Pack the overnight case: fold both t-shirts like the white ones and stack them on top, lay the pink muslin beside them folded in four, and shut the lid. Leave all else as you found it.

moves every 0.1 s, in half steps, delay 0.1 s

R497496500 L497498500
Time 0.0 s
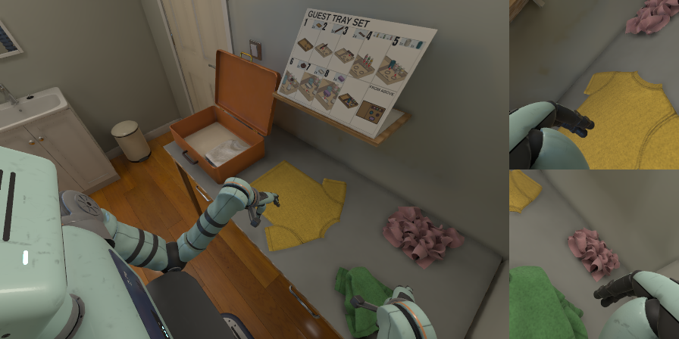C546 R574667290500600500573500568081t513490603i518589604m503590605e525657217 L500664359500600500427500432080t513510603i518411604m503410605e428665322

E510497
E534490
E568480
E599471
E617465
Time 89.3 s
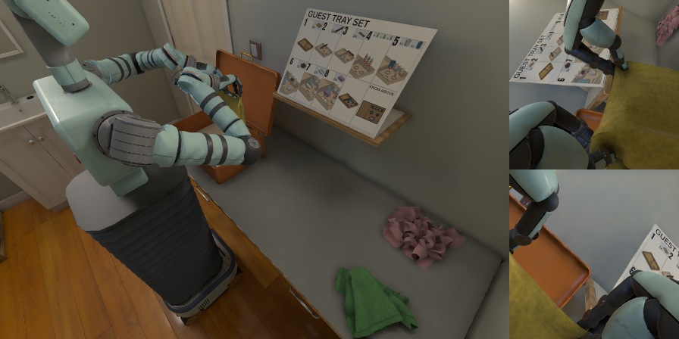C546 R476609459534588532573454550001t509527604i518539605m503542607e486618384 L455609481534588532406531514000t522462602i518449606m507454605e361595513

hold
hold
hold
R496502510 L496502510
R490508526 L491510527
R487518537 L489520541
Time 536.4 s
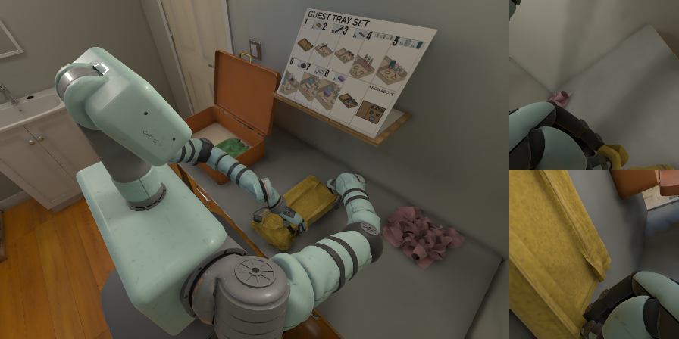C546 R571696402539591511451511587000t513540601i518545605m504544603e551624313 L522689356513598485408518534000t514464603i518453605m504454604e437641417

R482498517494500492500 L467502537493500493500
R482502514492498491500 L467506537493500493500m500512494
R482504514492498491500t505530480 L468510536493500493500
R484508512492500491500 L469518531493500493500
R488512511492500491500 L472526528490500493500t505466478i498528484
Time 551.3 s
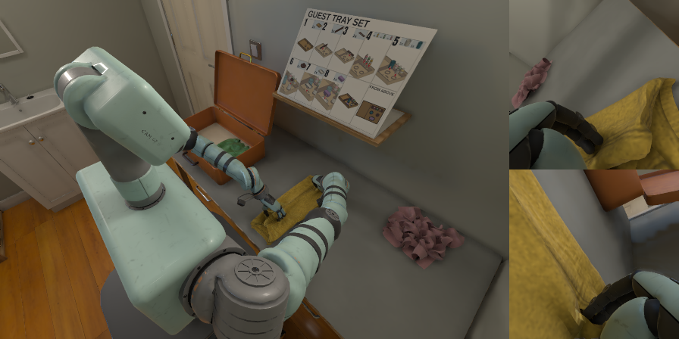C546 R558704414524595522453492588022t513523605i518556605m503557606e534631326 L506701378500600500409500541034t513484604i518437605m504437605e425635425

hold
hold
hold
hold
hold
R498494493
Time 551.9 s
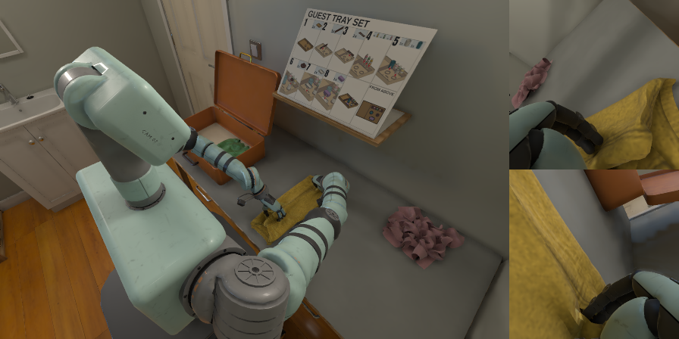C546 R559704414524595522453492588022t513523605i518556605m503557606e534631326 L506701378500600500409500541034t513484604i518437605m504437605e425635425

hold
hold
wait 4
Rt500502500i500498501m500497500 L500498497t500498500i500502500m500502500
Rt500510498i500495499m500496499 L503498497t500496500m500501500
Rt502523492i499486496m500491497 L503498497t501483497i499510498m500505499
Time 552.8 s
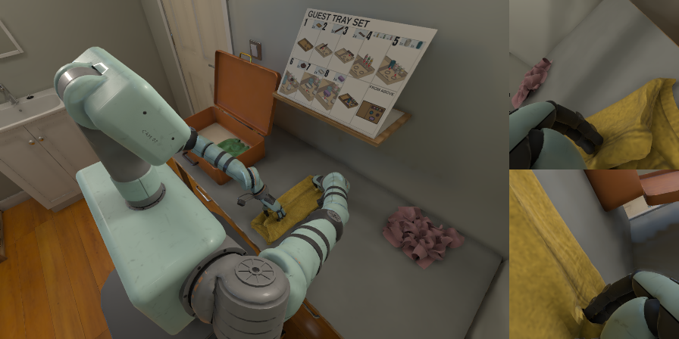C546 R559703414524595522453492588020t513523605i518556606m504556606e535631325 L506701378500600500409500541032t513483604i518438605m504438605e426635425

R500496494t504534483i499478490m500487494 Lt500497500i500503500m500504500
Rt505531481i499479489m500488494 L501498496t500498501i500503501m500504501
Rt504526483i499481490m501491496 Lt499501501i500503501m500506500
R498498493t504525484 L501498499m500505500
Ri499480490 L501500499t500497500i500505500m500505500
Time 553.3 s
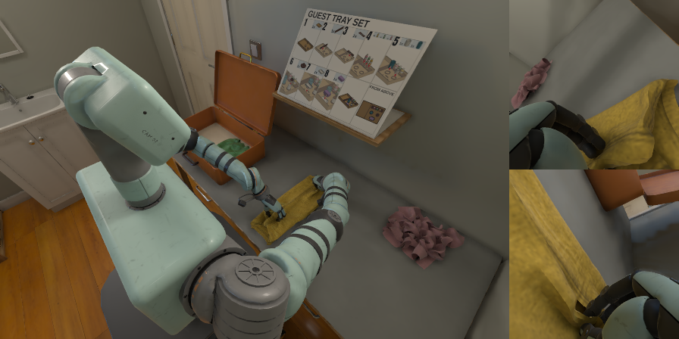C546 R559704414524595522453492588000t513538600i518548603m503546602e535631325 L506701378500600500409500541020t513477604i518444605m504443605e426635425

Rt505526484i499479490m500493497 L501500496t500497500i500505500m500505500
Rm500492497 L501498496t500497500i500505500m500505500
R498496496t505526483i499478489 Lt500497500i500505500m500505500
Rt505527482i499477488m500491496 Lt500497500i500505500m500505500
Lt500497500i500505500m500505500
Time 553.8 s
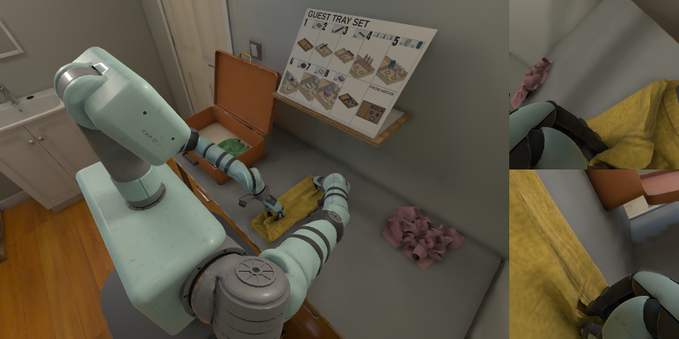C546 R559704413524595522453492588000t513539601i518549604m504546603e535632325 L507701378500600500409500541009t513473604i518451605m504451605e427635425

Ri498477488m500491496 Lt500496500i500506500m500505500
Lt500496500i500506499m500506499
Lt500496500i500506498m500506499
Rt505528482 Lt500494500i500506498m500506499
Lt500493498i500504499m500502499
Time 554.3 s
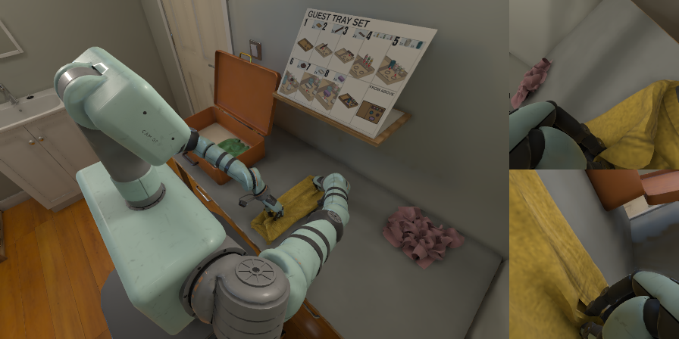C546 R559704413524595522453492588000t513539601i518549604m503544603e535632325 L507701378500600500409500541001t513471605i518458605m503458606e427635425

Ri498476488 Lt502477491i498514494m501508496
Rm501491496 Lt504464480i496524487m501513492
Lt506459474i496528483m501516490
Rt505529481i498475487 Li496527483
Rm502491495
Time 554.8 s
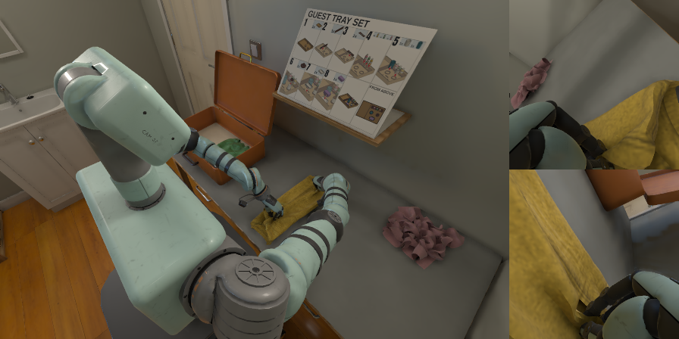C546 R559704413524595522453492588000t513539601i518548605m502543603e535632325 L507701378500600500409500541000t513469605i518459605m504459606e427635425

hold
Rt505530480
Ri498474486
hold
hold
Rm502490495
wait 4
R500490494 L501490496
R501484493 L504482493
R504482490 L508480488
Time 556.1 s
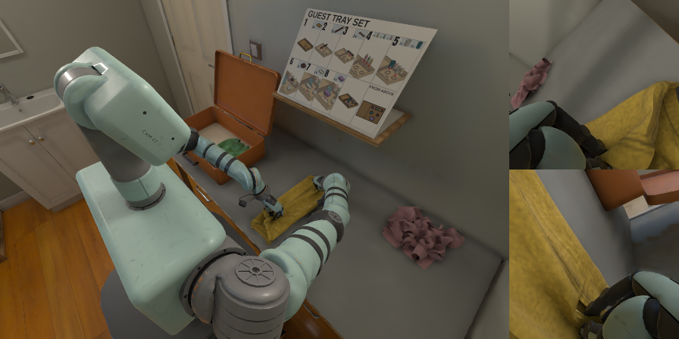C546 R559703413524595522452492588000t513539602i518548605m502543604e536632324 L507701378500600500409500541000t511468604i518460605m504459605e427635425

R506482487 L509480484
R509484484 L513482479
R510488482 L516488476
R512492481 L517492475
R512494481 L517496475
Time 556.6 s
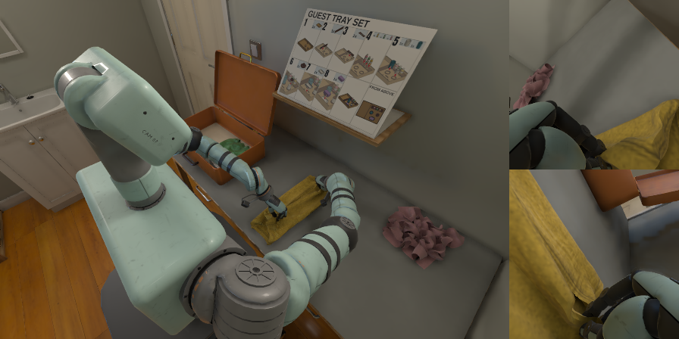C546 R561700411525595522453492588000t513539602i518548605m502543604e542631319 L510697373500600500409500541000t511468604i518460605m504459605e431635424

R510496482 L519502476
R510500482 L517506478
R508504485 L513510479
R506508487 L510514482
R504508490 L506514487
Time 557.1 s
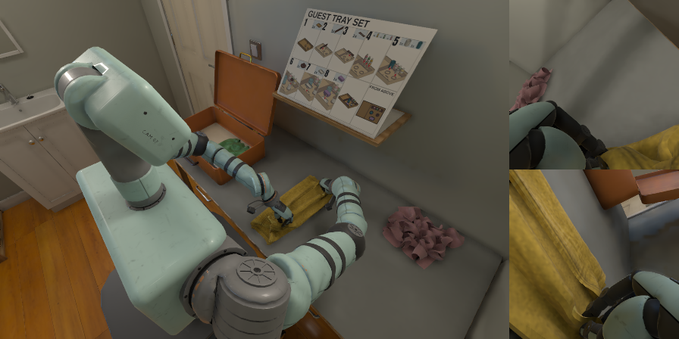C546 R565701407524595522452492588000t513539602i518548605m502543604e545631315 L515698368500600500409500541000t510468604i518460605m504459605e437638420

R503504494 L501512493
R500500497 L500506497
hold
hold
hold
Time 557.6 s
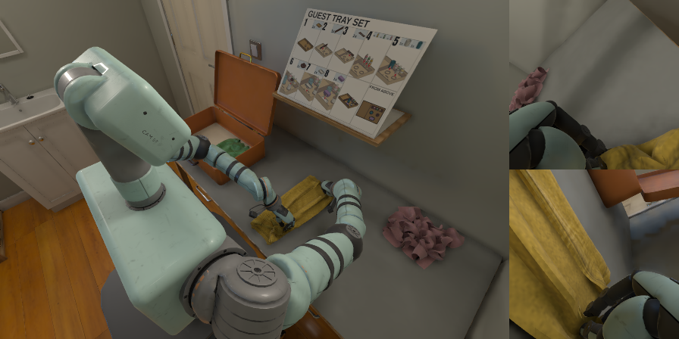C546 R566703406524595522453492588000t513539602i518548605m502543604e544633315 L516701366500600500409500541000t510468604i518460605m504459605e438640418

hold
hold
R497496500
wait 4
L500484497
L501470493
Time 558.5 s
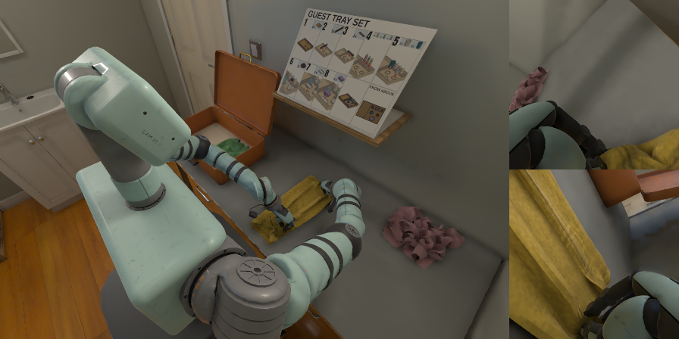C546 R566703406524595522453492588000t513539602i518548605m502543604e543633316 L516701366500600500409500541000t510468604i518460605m504459605e438640418

L504462490
L508460488499500499500
L512470484
L515484481497500497500
L520494475494500495500
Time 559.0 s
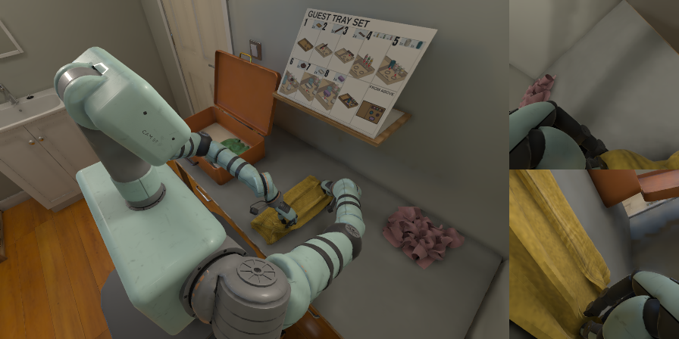C546 R566703406524595522453492588000t513539602i518548605m502543604e543633316 L518693363500600500409501541000t510468604i518460605m504459605e440637419

L524500468493500493500
L524504468494500492500
L524508470494500492500
L521514473493500493500
L519520476494500495500
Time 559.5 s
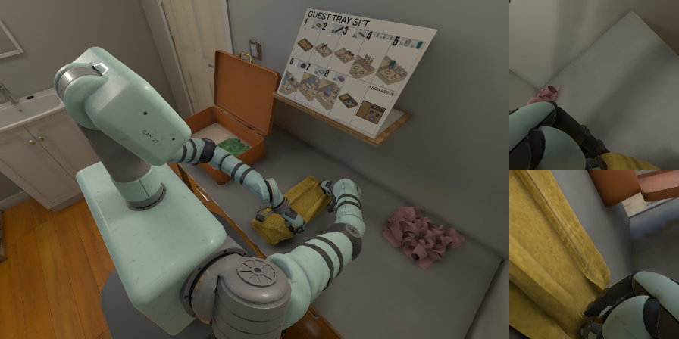C546 R566703406524595522453492588000t513539602i518548605m502543604e543633316 L525694356506600494409508541000t510468604i518460605m504459605e444641413

L513520482496500496500
L506514487496500496500
L501506493
R497496497
hold
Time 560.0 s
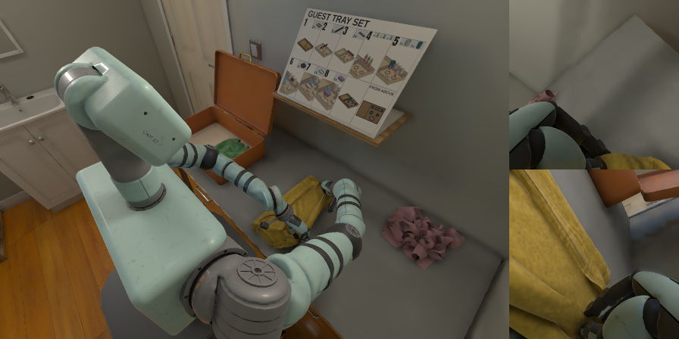C546 R566703406524595522453492588000t513539602i518548605m502543604e543633316 L529699352509599489409513540000t510468604i518460605m504459605e445645409

hold
hold
hold
L497496500
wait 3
L500494497506500505500
L501492499512500511500
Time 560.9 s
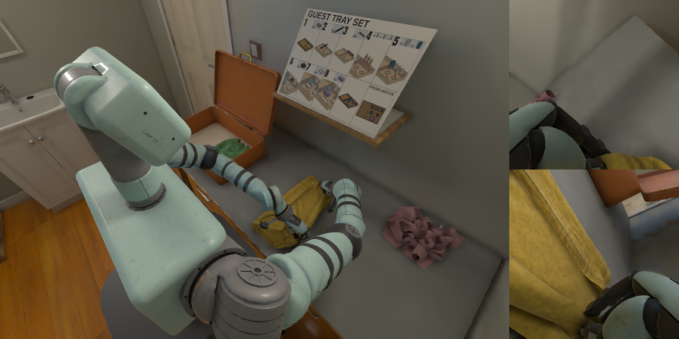C546 R566703406524595522453492588000t513539602i518548605m502543604e544633316 L529698352509599490409512540000t510468604i518460605m504459605e446645409

L500488500518500513500
L497486500522500517500
L497486500522500520500
L497488503522500520500
L493488505522500520500
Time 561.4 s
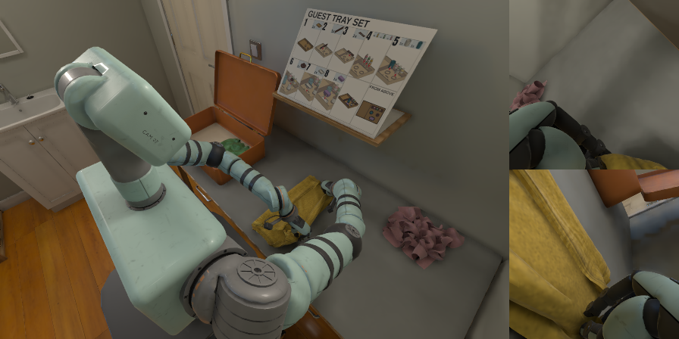C546 R566703406524595522453492588000t513539602i518548605m502543604e544633316 L528696353495600506409493541000t510467604i518460605m504459605e454640408

L492488506522500520500
L489490509522500520500
L485492514522500520500
L482492517522500520500t509462476
L480496520519500517500
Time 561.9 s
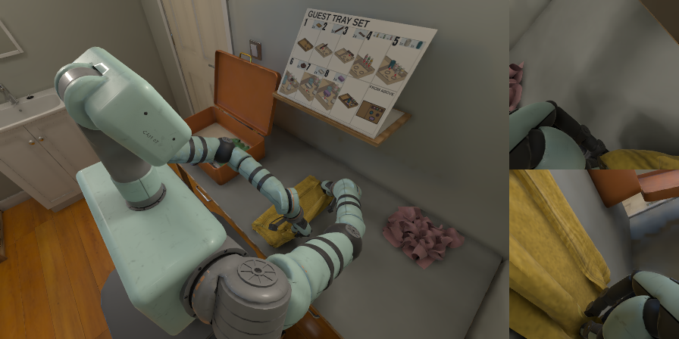C546 R566703406524595522453492588000t513539602i518548605m502543604e544633316 L525694356477594526413468537000t510467604i518461605m504459606e464633405

L477504522507500507500
L474510525496500496500
L477512522488500489500
R496496499 L482512517485500487500
L488512511482500484500
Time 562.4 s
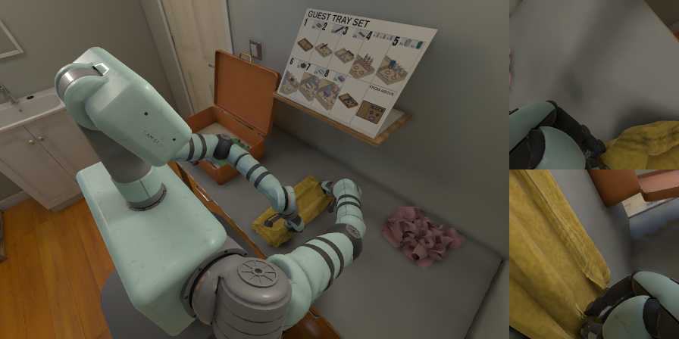C546 R566703406524595522453492588000t513539602i518548605m502543604e544633315 L519697363475593528413466536000t510467604i518461605m504459606e457634410

L492510506479500481500
L493510505478500480500
L495508506478500480500
L495506503482500484500
L496504502488500489500
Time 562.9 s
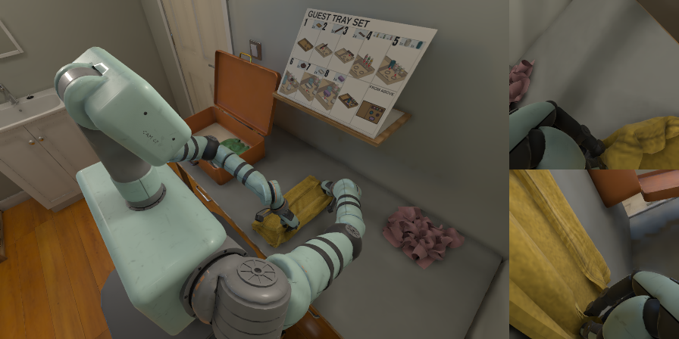C546 R566703406524595522453492588000t513539602i518548605m502543604e544633315 L518700364492599510409489541000t510467604i518461605m504459606e444640415

L499500499494500495500
hold
hold
hold
hold
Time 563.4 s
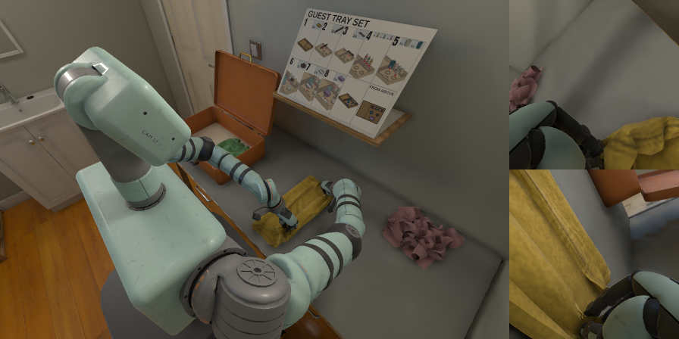C546 R566703406524595522453492588000t513539602i518548605m502543604e543633316 L518700364495600506409493541000t509467604i518461604m504458606e442640415

hold
L499498499
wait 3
L499498499499500499500
Rt504523486i498479490m502494496 Lt507468483i497519489m501512493
Rt501507497i499490496m501501499 L497498500497500497500t505487495i499504497m500501497
R496496499t500493502i499499500m501505501 L496498502496500496500t504498500i500496500m500498499
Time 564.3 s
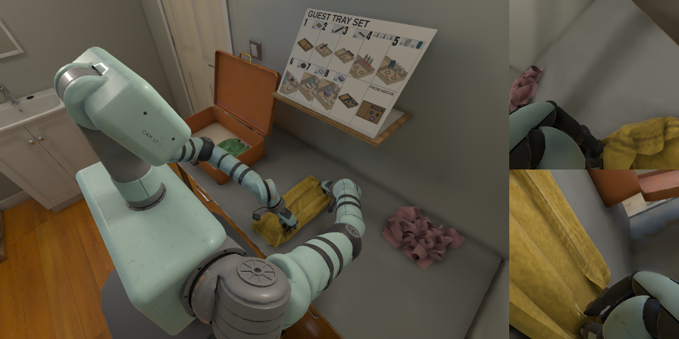C546 R566703406524595522453492588000t513539602i519548605m503543604e543633316 L518701364496600505409494541000t509467604i518461605m503458606e442640415

Rt499486503i499504500m500509502 L496498502t504506500i500488500m500491499
R494496500t499488503i499501500m500506502 L496496502497500497500t505503501i499493501m501496500
R496496502t500486501i500506500m500508501 L496496502496500496500t504508501i499489500m501492500
R496494502t500496500i500502500m500502500 L495496503t501504500i500496500m500497500
R492488503t500495500i500506500m500505500 L493490505497500497500t499508500i500493500m500493500
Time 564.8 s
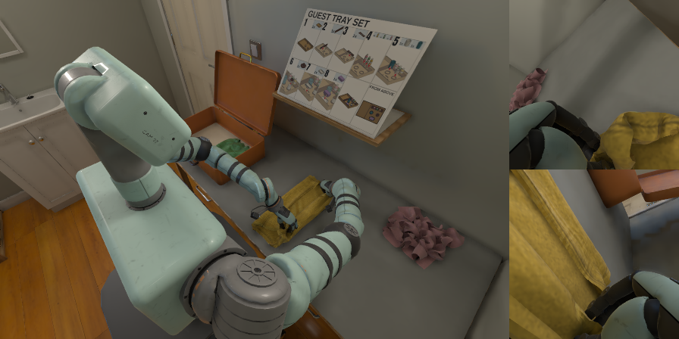C546 R565703407524595522453492588016t513524605i517552605m503553606e543633316 L517700365499600501409499542010t514472605i517448605m504449605e439641416

R489482506500502500500t500499500i500502500m500501500 L493480505497498497500t499502500i500499500m500498500
R490466505499506501500t500497500i500505500m500504500e522476496 L491464508499494499500t499506500i500495500m500494500
R494452497499508504500t500499500i500502500m500502500e539462484 L482452514500488500500t500502500i500498500m500498500
R499450477499512507500t500497500i500503500m500503500 L471454520500484500500t500504500i500496500m500496500e473482524
R503450460499516510500t500498500 L463460526500480500500i500498500m500498500
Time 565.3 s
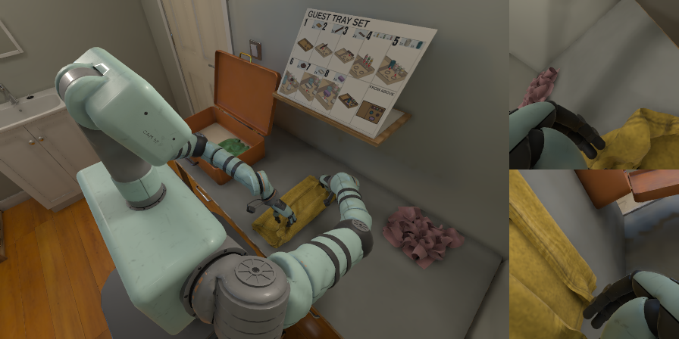C546 R564696407524595520457492590023t513522605i518557605m503557606e548627315 L514692368500600499406501535022t513478604i518443605m504443605e435639420

R505452443498518511500t500498500i500502500m500502500 L455464532500480500500t500503500i500498500m500498500
R506456433496518510500t500498500 L450468535500480500500i500498500m500498500
R506462427496518510500i500501500m500501500 L445474537501478501500t500502500
R502468426498518511500i500501500m500501500 L447480535501478501500
R498476431498518511500t500499500 L449486533500480500500m500499500
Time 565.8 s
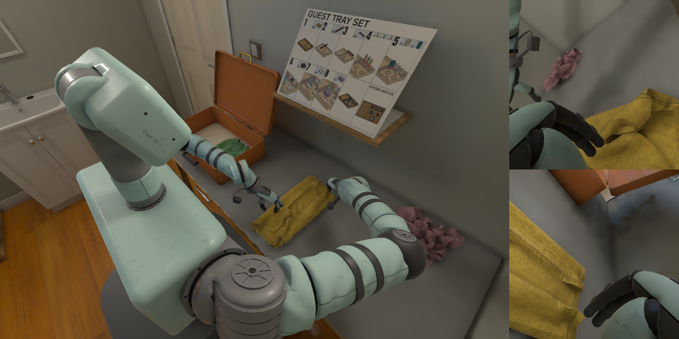C546 R566685391518597514474491596028t512519605i518560605m503560606e563613299 L501684377500600500401501516028t513481604i518440605m504440605e421635426

R494484435496518510500 L455490529500480500500t500501500
R490492440495518509500 L460494526501482501500
R486496444495518509500 L463498523501484501500
R481498443493520510500 L464500522500484500500
R477498442493520510500 L467498519500486500500
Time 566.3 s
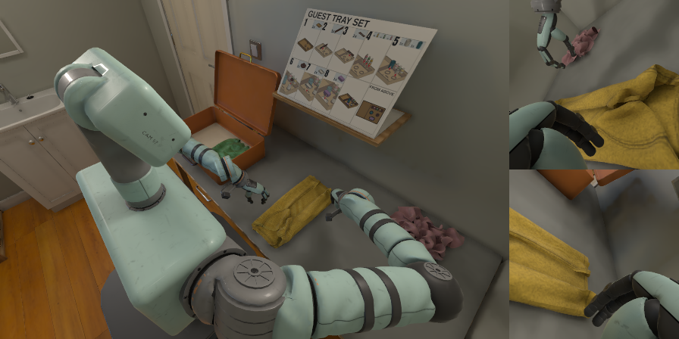C546 R563682374511599508492493599029t512518605i518560605m503560606e567610282 L490683385500600500400500499029t513482604i518440605m504439605e406633427

R473498441495520509500 L468498517500486500500
R470498441495520509500 L468498517500486500500
R467498441495520509500 L471498517500484500500
R466498442495518509500 L474498514500486500500
R469498454496514507500 L479498511501488501500
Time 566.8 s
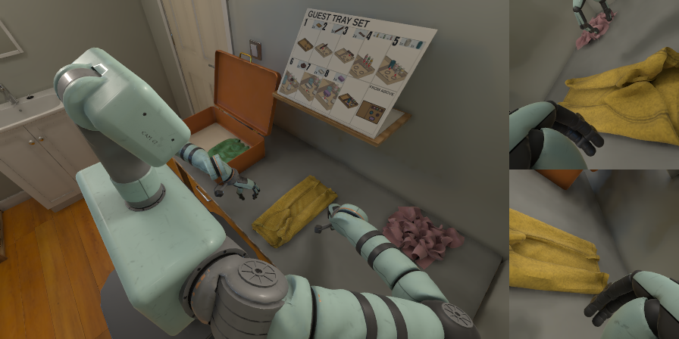C546 R555682358503600502512497599029t512518605i518560605m503560606e567613267 L482683390501600499401501484030t513482604i518440605m504439605e396631427

R477498469496510504500 L485498505501492501500
R488498484 L492498503500496500500
hold
hold
hold
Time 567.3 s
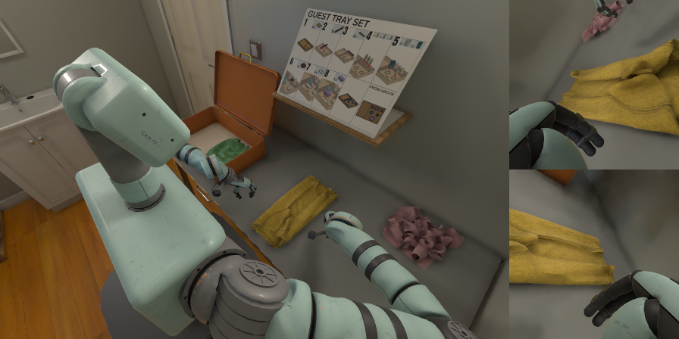C546 R551682352501600500518500598029t512518605i518560605m503560606e566614262 L479683392500600499402500479030t513482604i518440605m504439605e393630426

hold
hold
R499498499
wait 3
R485498505500506500500 L496496502
R468498512500512500500t500501500i500499500m500499500 L491496508500498500500
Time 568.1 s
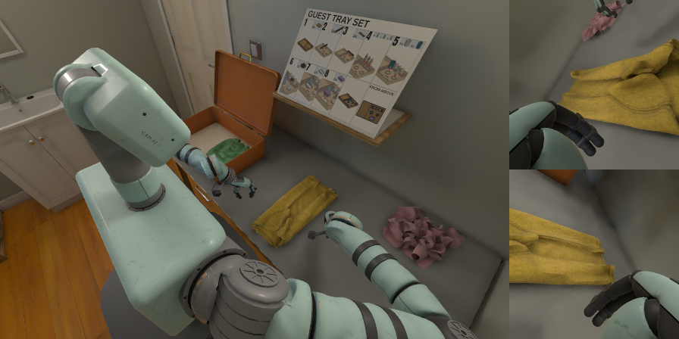C546 R551683352501600500518500598029t512518605i518560605m503560606e566614262 L479683392500600500402500480030t513482604i518440605m504439605e393630426

R453500517500516500500 L484496512500496500500
R442502523501520501500t500502500i500498500m500498500 L481496515500494500500
R440504524501522501500t501505499i500497499m500498499 L480496517501494499500
R442506523500524500500t500502500i500498500 L480496517503494500500
R443506522500524500500t501506499i500496499m500497499 L477498517501494501500
